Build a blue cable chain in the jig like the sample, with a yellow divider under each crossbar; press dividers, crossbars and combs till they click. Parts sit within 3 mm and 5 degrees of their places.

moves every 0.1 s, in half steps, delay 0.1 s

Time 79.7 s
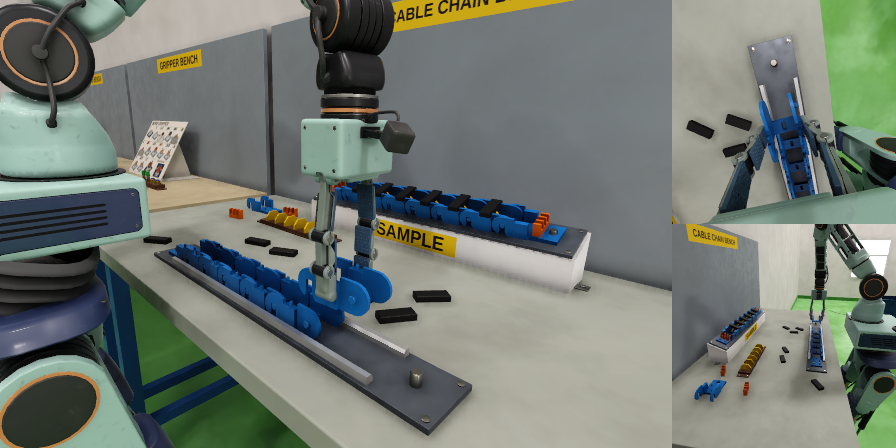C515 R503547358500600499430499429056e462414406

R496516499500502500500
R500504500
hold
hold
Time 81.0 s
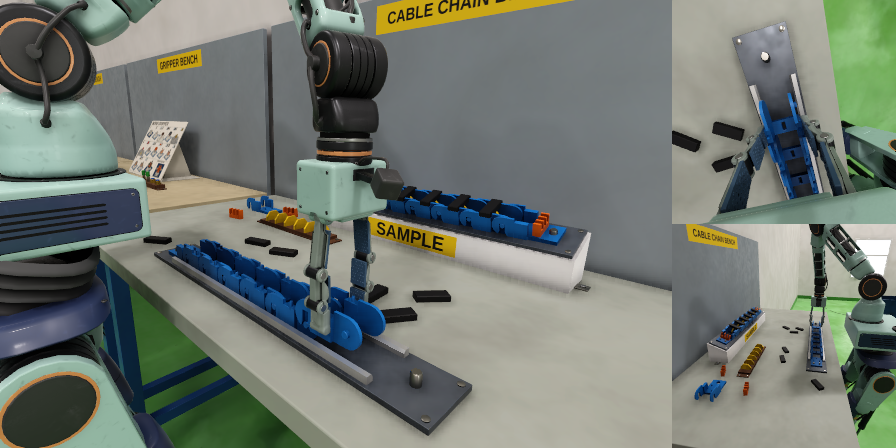C515 R502557358499600499429499429056e468419404

R500514500
R500508500
hold
hold
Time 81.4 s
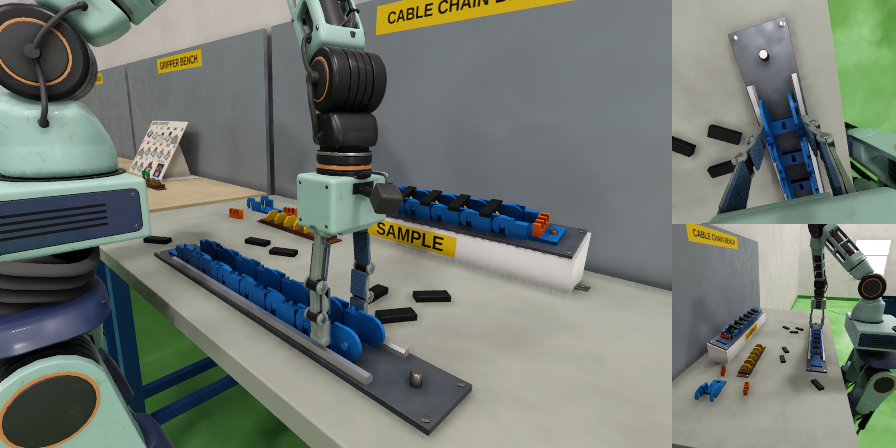C515 R502560358500600499429499429056e470421403

R500500500
hold
R500500500500500500512
hold
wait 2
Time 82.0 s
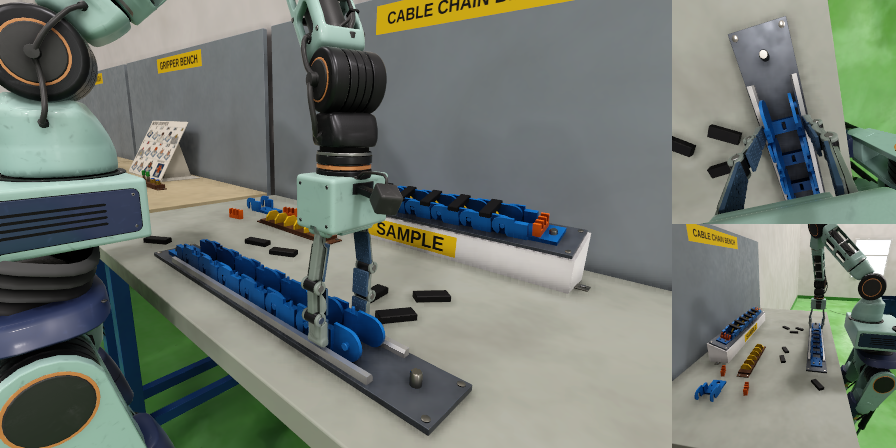C515 R502560358500600499429499429069e470421403

hold
hold
R500484500
R499464504500500500507
R490448526
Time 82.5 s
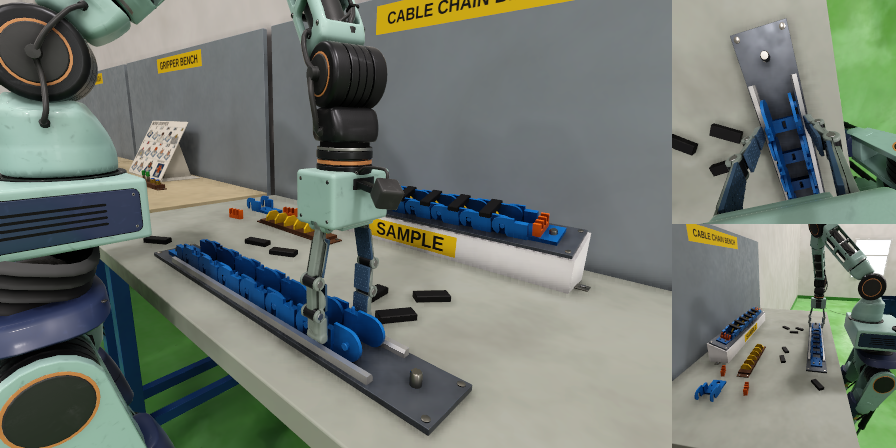C515 R503557358500600499429499429069e469420403

R483444556e437462541
R473464586e433470550
R466488609e434478552
R461500620e434484554
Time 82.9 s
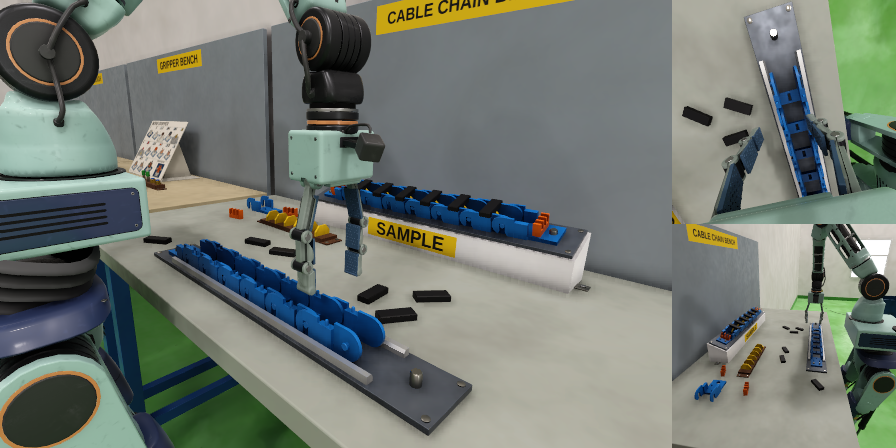C515 R498548372500600499429500429076e457412411

R461500620502500500500e433488550
R462500618e434492544
R460500616e436496543
R462500616e437500541
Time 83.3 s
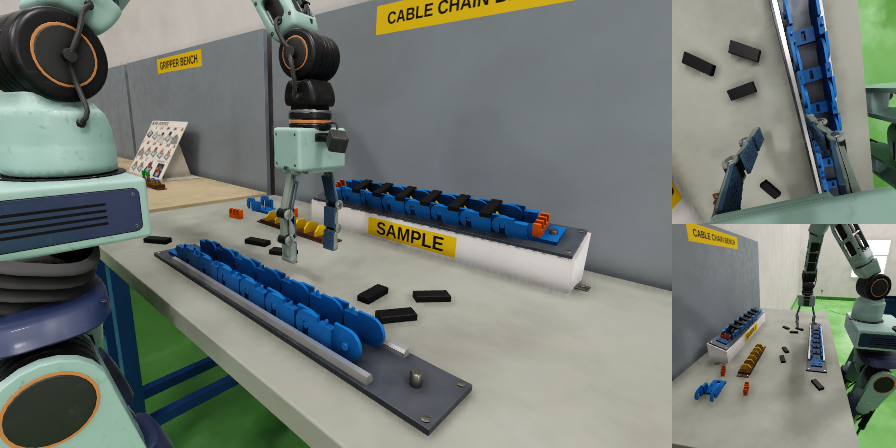C515 R489548402501600499429500429076e438409424

R462500616501498502500
R461500620
R461500620
R462502616
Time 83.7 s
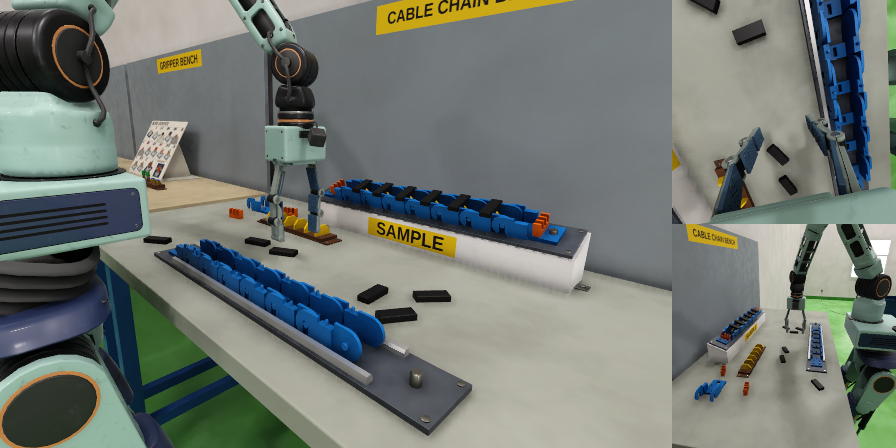C515 R482548424500600499430499429076e427410431

R462500616e445518534
R462500618e445522534
R462500616e449524531
R462500616e454526530
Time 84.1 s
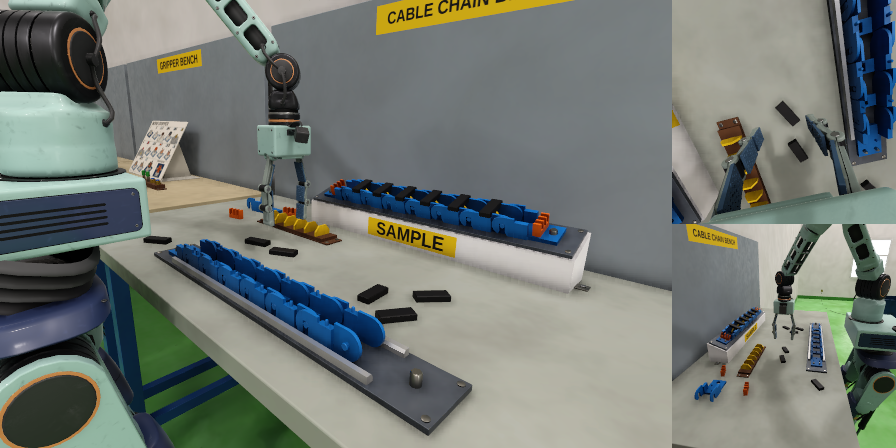C515 R474548450500600499430499429076e414415439

R462500616e458528531
R462500618e462532532
R461500620e466536531
R462500616e472538530
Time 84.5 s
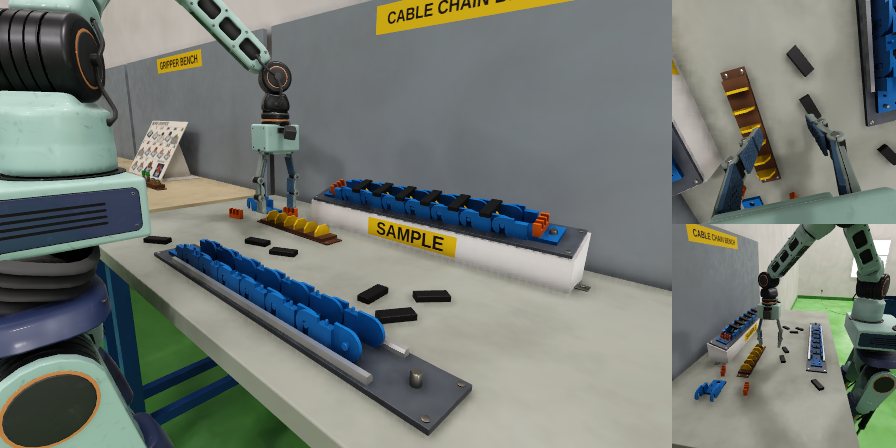C515 R466548476500600499430499429076e404422447

R463500614e477542529
R462500616e480546530
R464500617502498499500e486550532
R465500615e495550532
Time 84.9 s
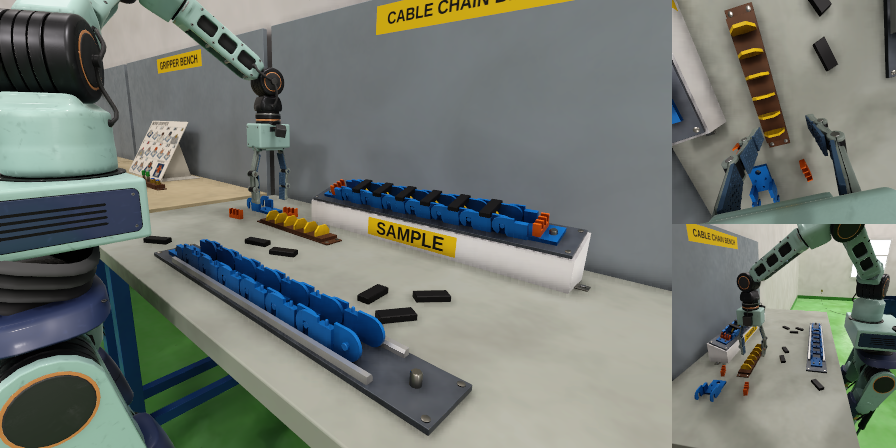C515 R457548505500600499430499429076e398435456

R465500615e503554531
R464500617e511562533
R464500617e521570534
R467504613504500501500e531576532
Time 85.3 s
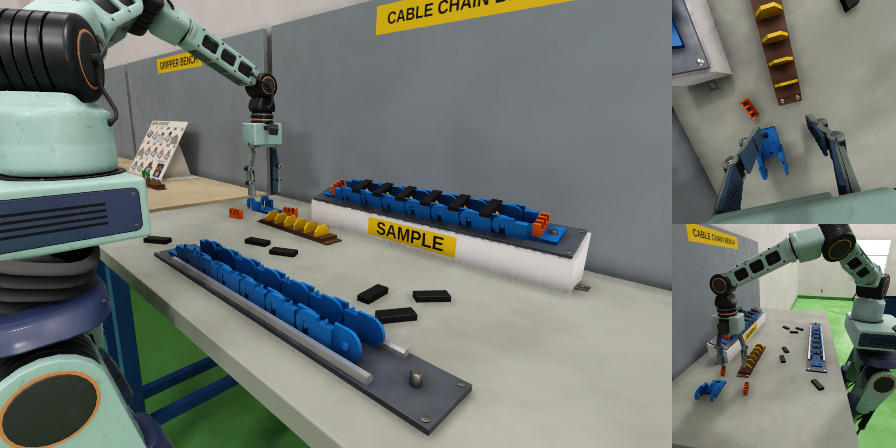C515 R450548527501600498430499428076e399445461

R473508598
R480514569
R491520537
R498512516
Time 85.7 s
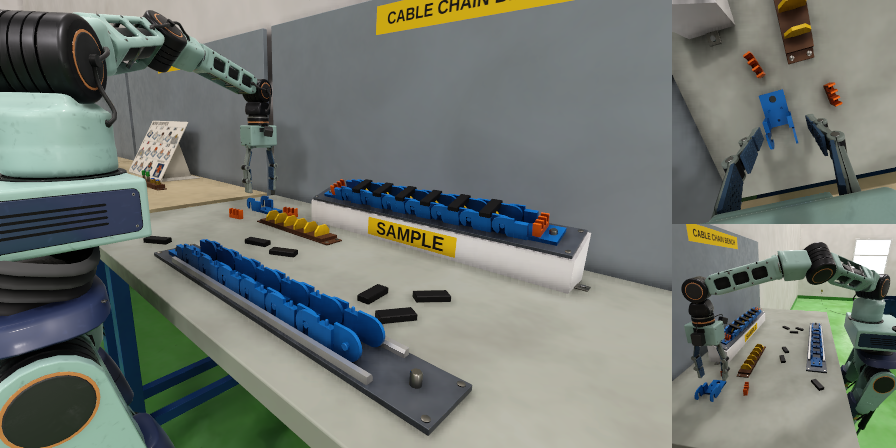C515 R444551545501600499430499428076e406461468

hold
hold
hold
R502500500
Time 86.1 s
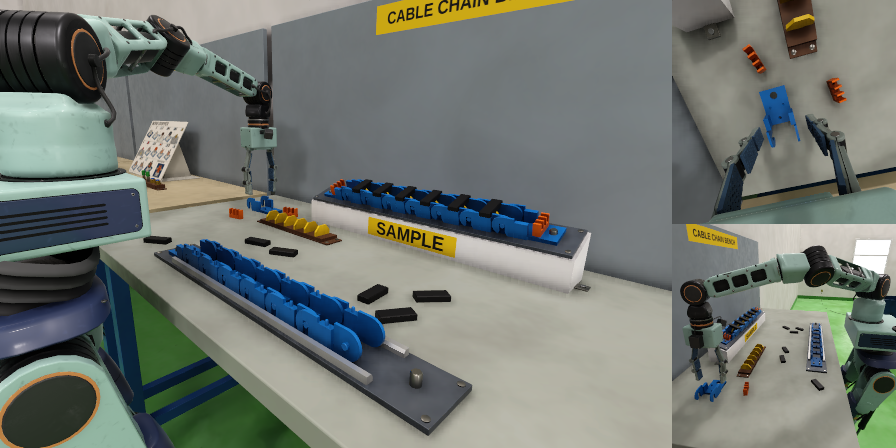C515 R444552546500600500430500428076e408464468

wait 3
R506510501
R509520504
R511538505
R507548504500500500490
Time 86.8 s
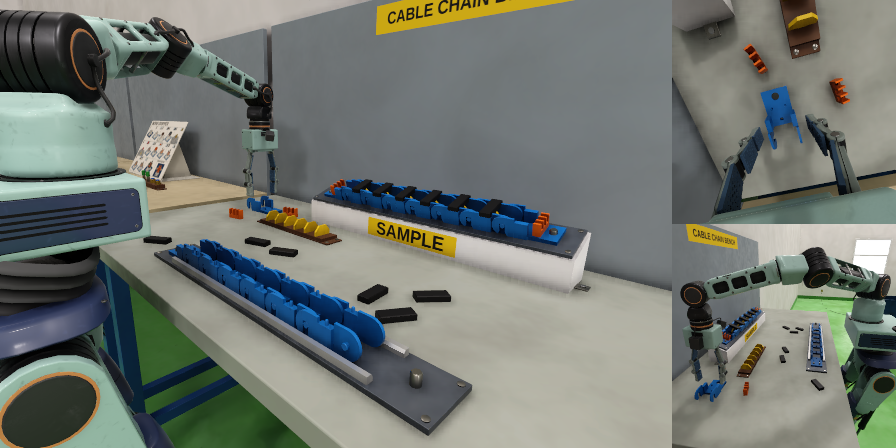C515 R445554547500600500430500428076e409465468

R503542503
R500526500
R500512500
R500504500500500502500
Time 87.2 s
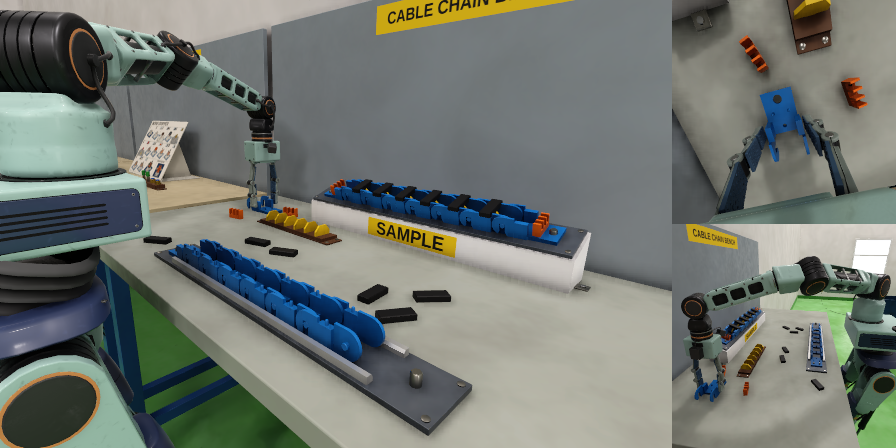C515 R446562547500600500430500428066e411471469

R500500500
R500500500500500500460
R498498500500500500460
R500498500500500500460
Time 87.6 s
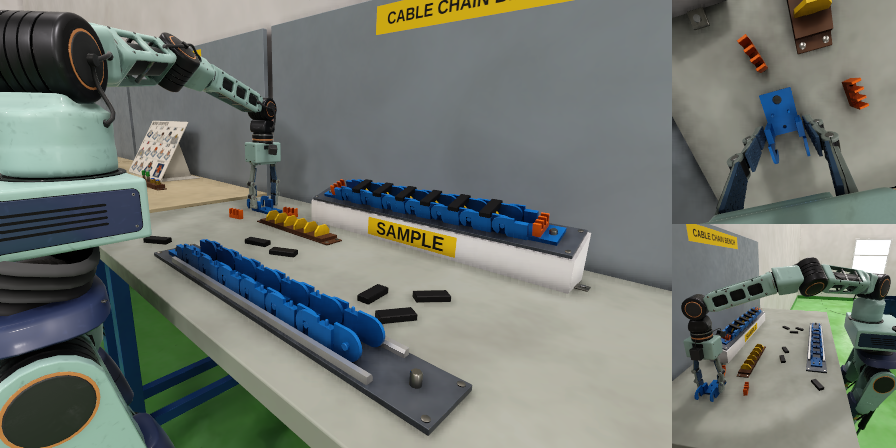C515 R446563547500600500430499428063e411471469

R500500500500500500460
R500500500500500500490
R500500500500500500490
R500500502500500500490
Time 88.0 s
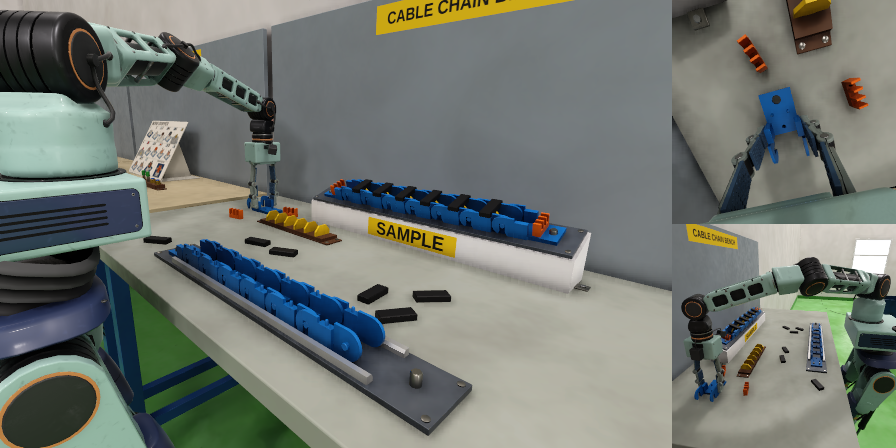C515 R446563547499600499430499429056e412471469

hold
R500500500
hold
hold
hold
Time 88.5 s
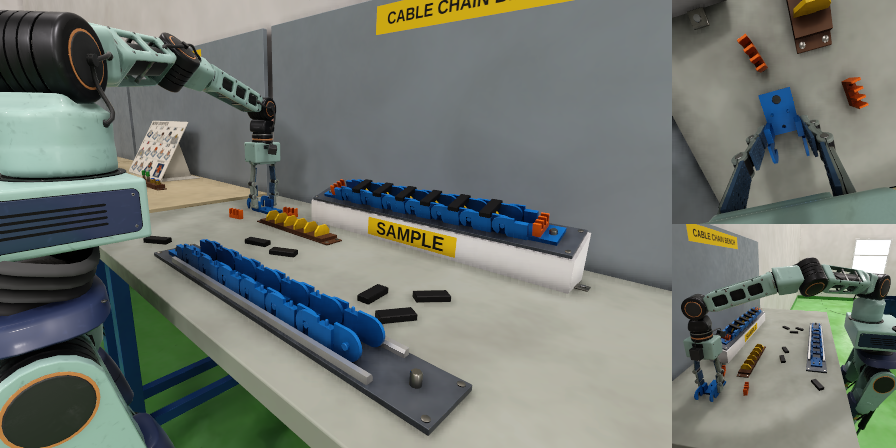C515 R446563547499600499430499429056e412471469

hold
R500484500
R503464495
R508442475
R516432450
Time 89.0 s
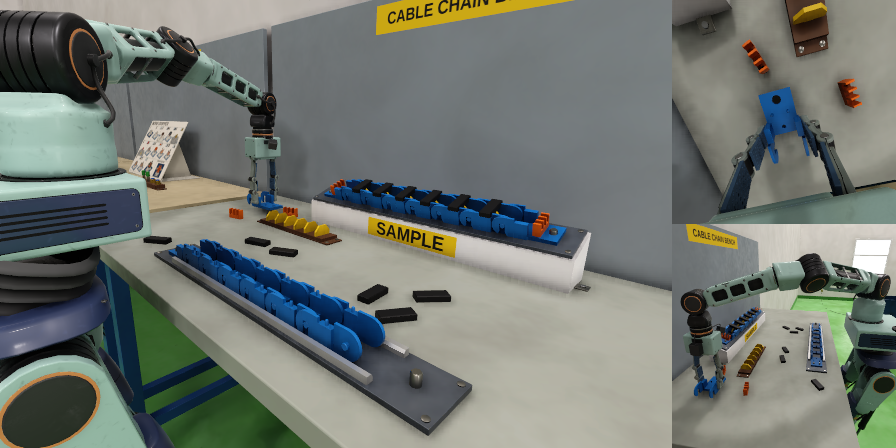C515 R447558546499600500430499428056e411469469

R527448420e453410474
R537476396
R538494390
R542496385
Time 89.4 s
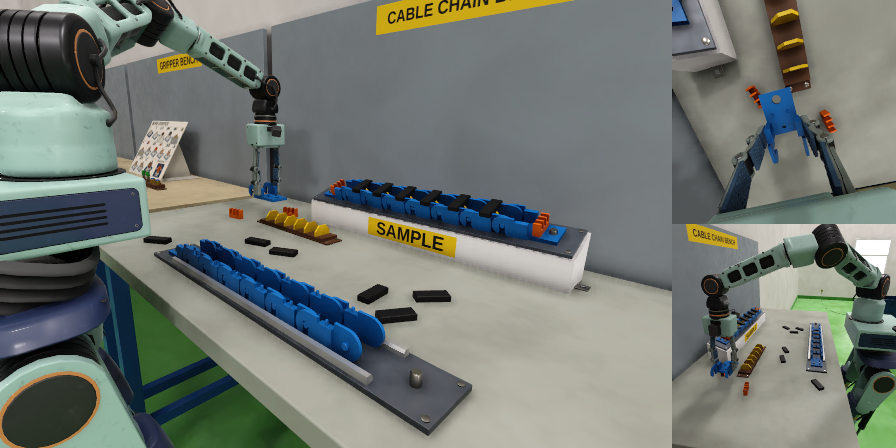C515 R453549528499600501430500428056e402450464

R539496386
R541498388e501448471
R543498387e505454472
R542498385
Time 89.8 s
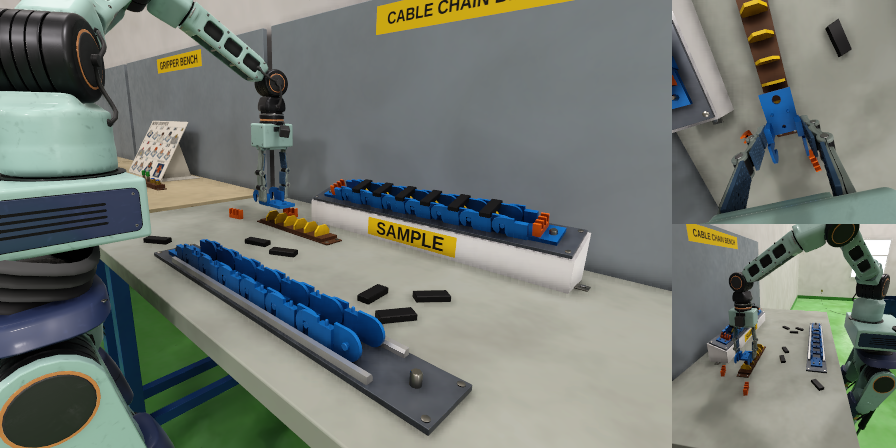C515 R461548503499600500430500428056e401435456

R539496388498502500500
R541496388
R540496390
R541498388e531470472
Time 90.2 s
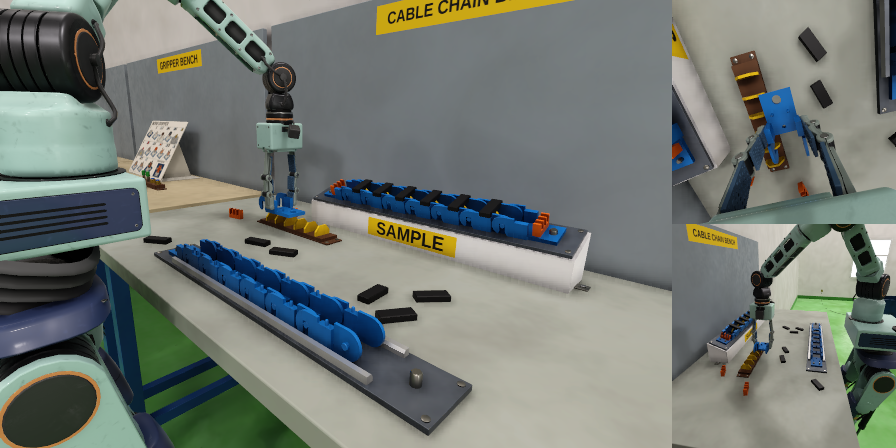C515 R469547478500600501430500429056e405424449

R541498388e533474475
R541496386
R541496388
R538498390
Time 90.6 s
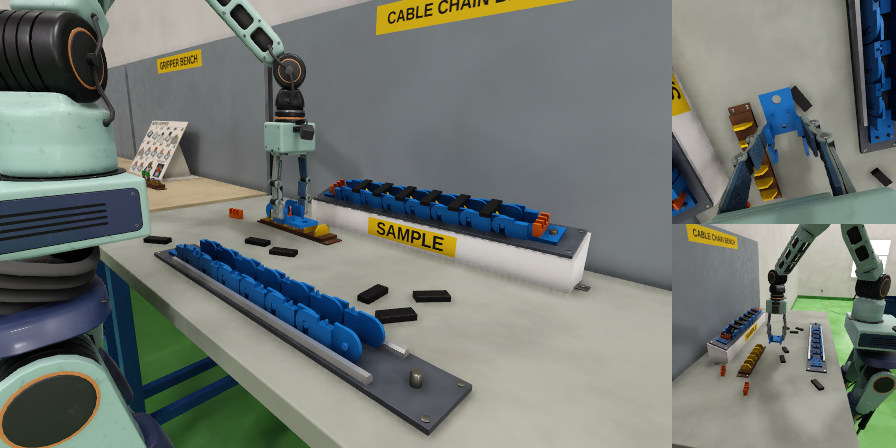C515 R478547453500600501430500429056e414417442

R538496390
R541496388
R541496386e552490471
R541496386e552494473
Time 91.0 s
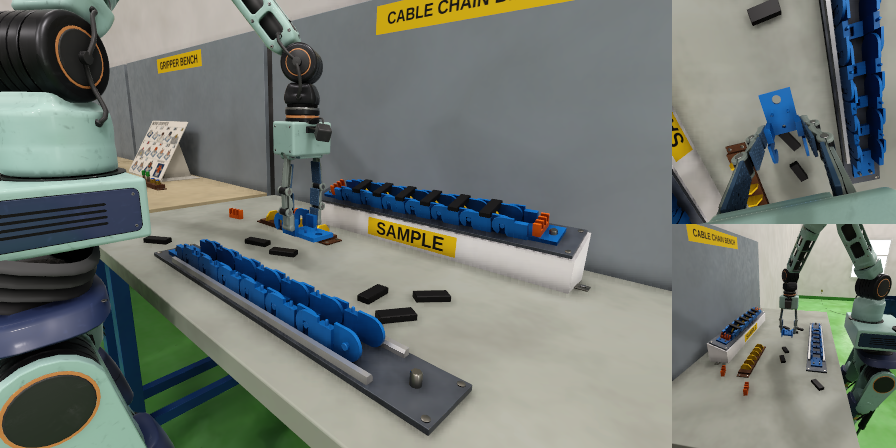C515 R486546429499600501430500429056e425412434

R539496386
R539496386
R539498388
R539498386
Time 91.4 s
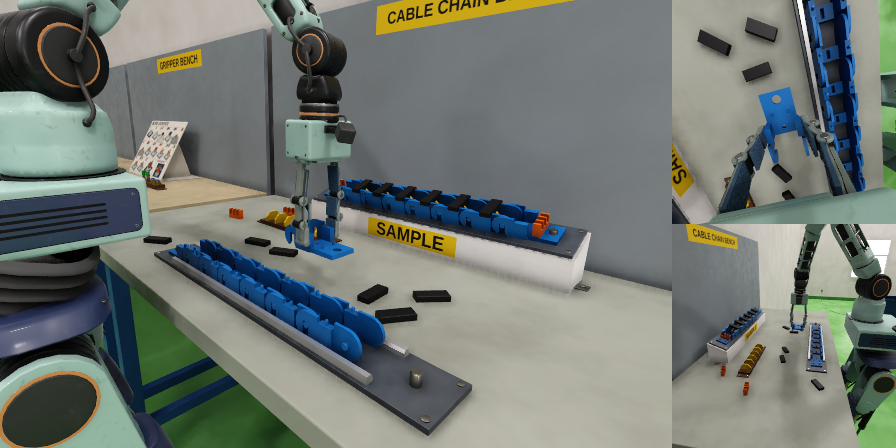C515 R496545401499600501430500429056e441410424

R539496386498502500500
R541494386e560514463
R541496388e560518463
R539496388
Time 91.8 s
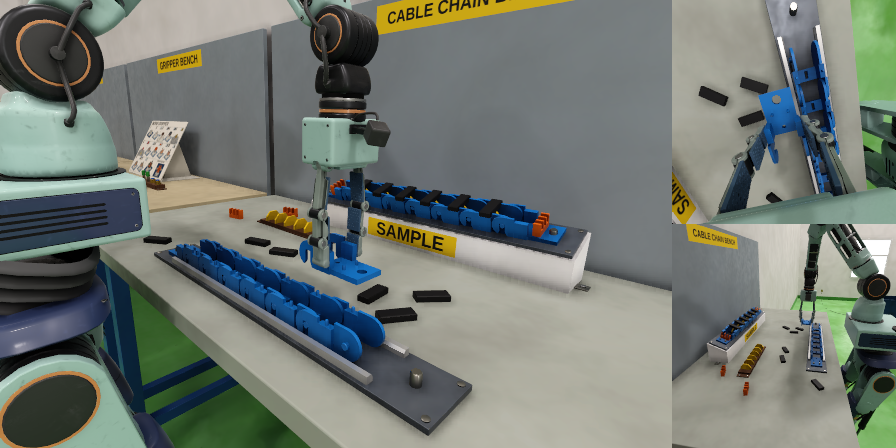C515 R503545379499600501429500430056e451412417

R539496388
R539498388
R534506399
R528516418
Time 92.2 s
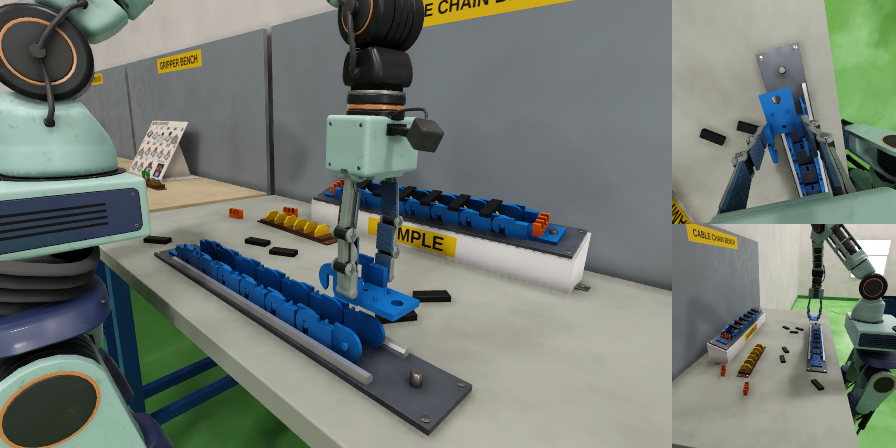C515 R511544355499600501429500430056e465416406

R517522453
R509522481
R503512497
R500504500
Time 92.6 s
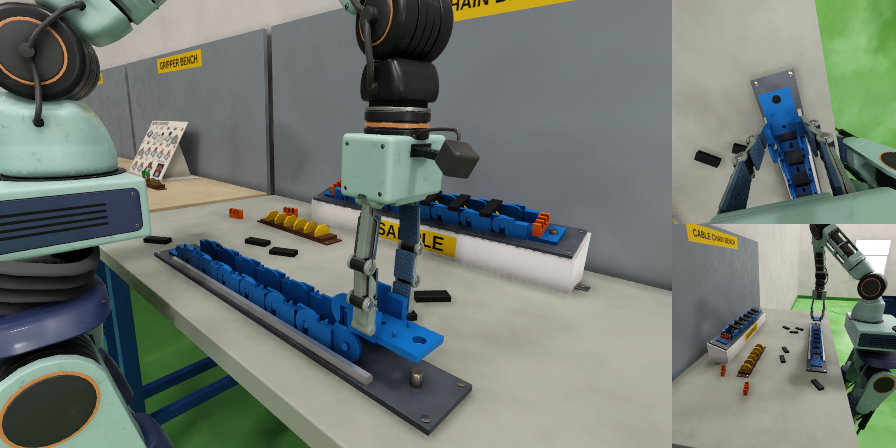C515 R514549346499600500429500430056e473422398

hold
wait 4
R499502504
R499508504
R500518502e509512506
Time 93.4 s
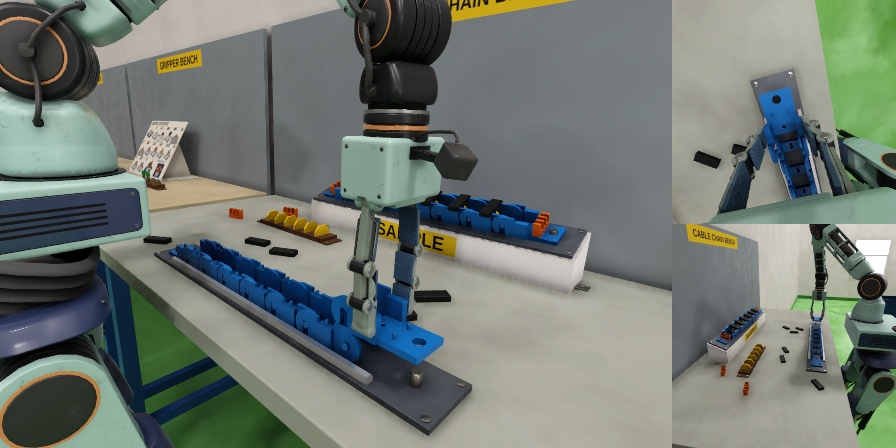C515 R514549346499600500429500430056e473422398

R500524500
R502526500
R500528500
R500526500
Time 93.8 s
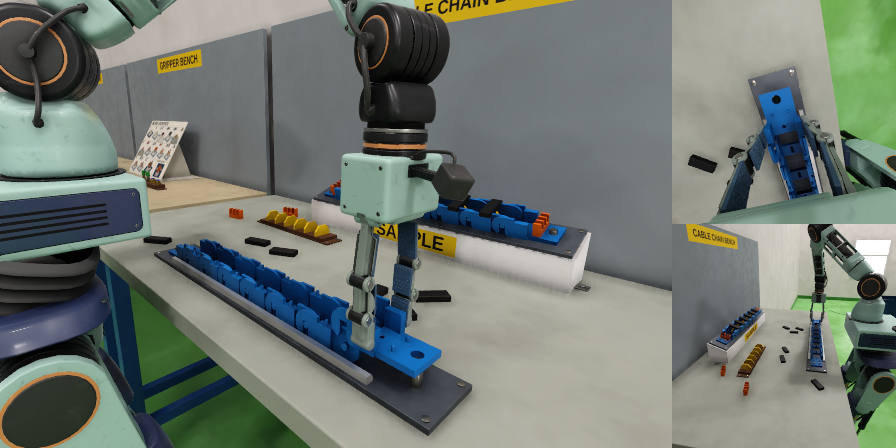C515 R514554346499600500429499430056e476425399

R500520500
R500516502
R500514502
R500510500
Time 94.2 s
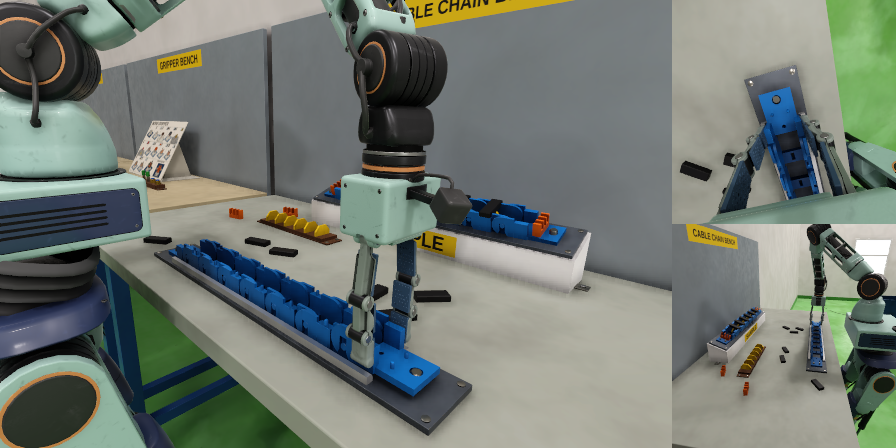C515 R514559346499600500429499430056e478427398

R500506500
hold
hold
R500502500500500500512
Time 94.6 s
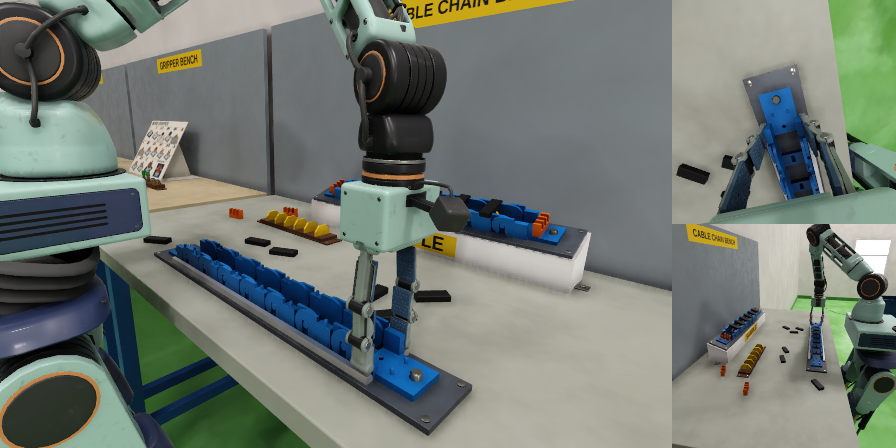C515 R514560346499600500429499430056e479428397

hold
hold
R500500500
hold
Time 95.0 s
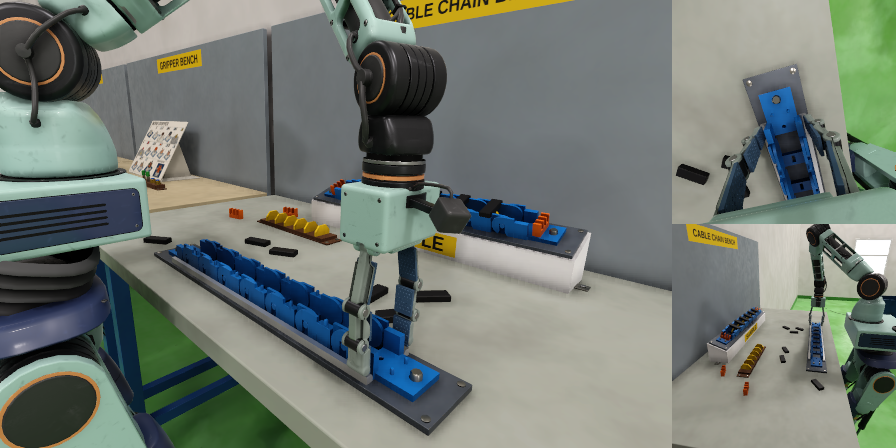C515 R514561346499600500429499430069e479428397

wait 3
R500490500
R500476500
R498460500
R498450500
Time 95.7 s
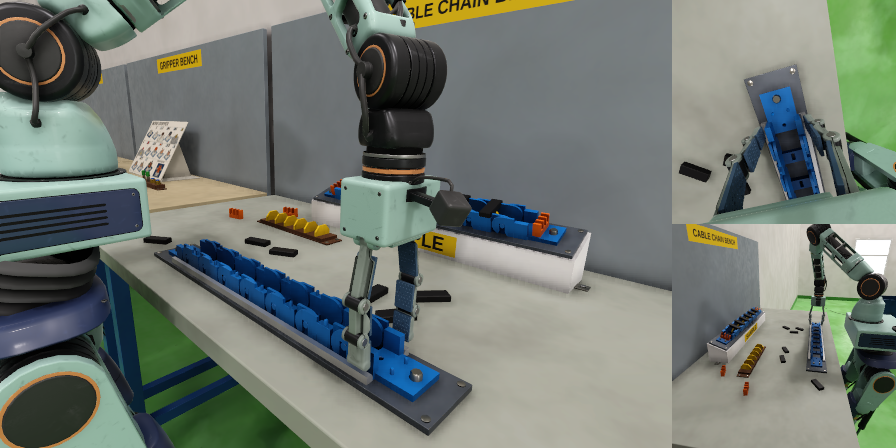C515 R514558346499600500429499430069e477427398

R500456500
R500472500
R500486500
hold
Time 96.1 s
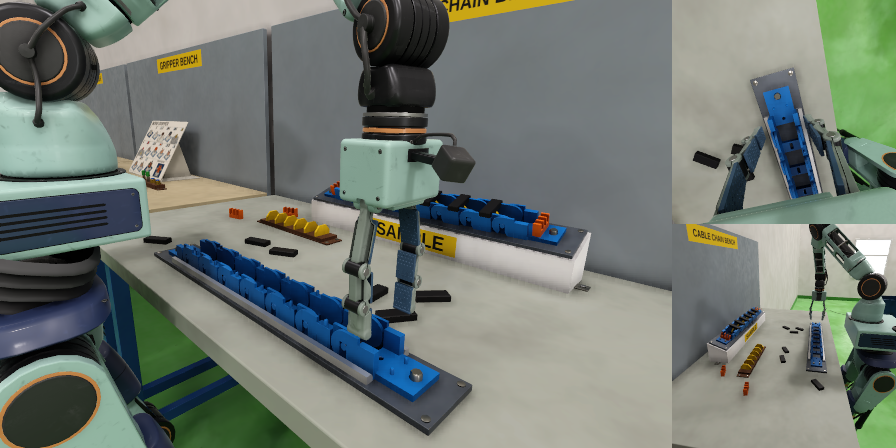C515 R514549346499600500429500430069e473422399

hold
hold
B496502500
B485506500
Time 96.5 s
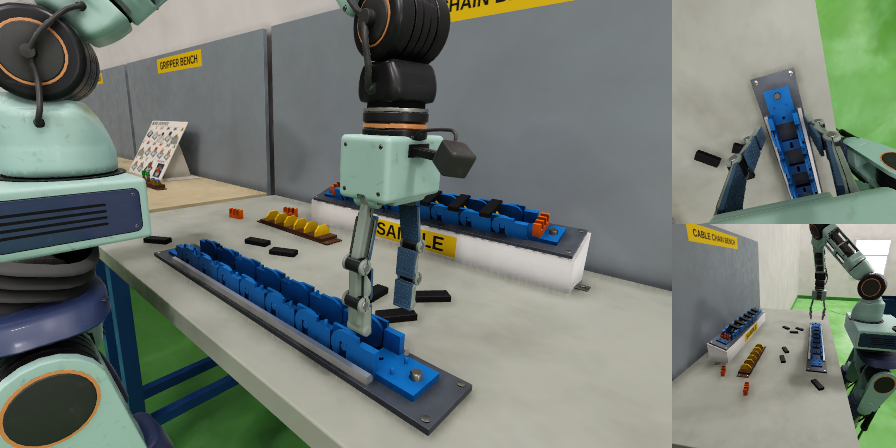C515 R514549346499600500429499430069e473421399

R498500500 B470511499
B458515499
B452517499
B453516499
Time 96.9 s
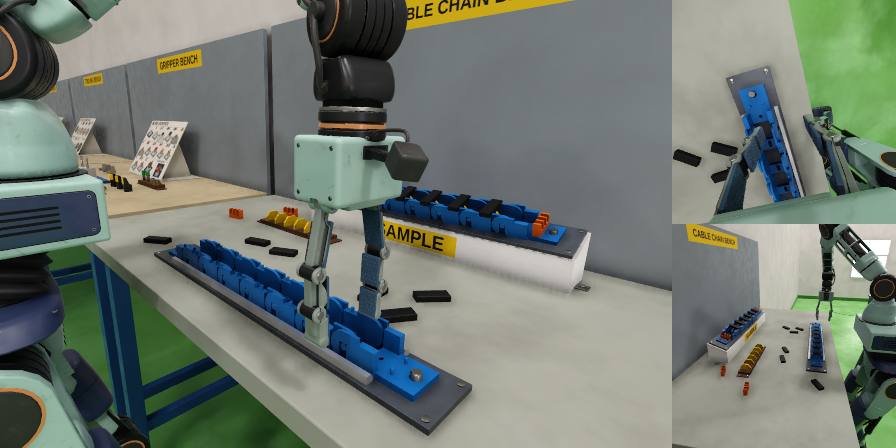C515 R501549340499600500429499430069e462422394

B460514499
B474509500
B490504500
hold
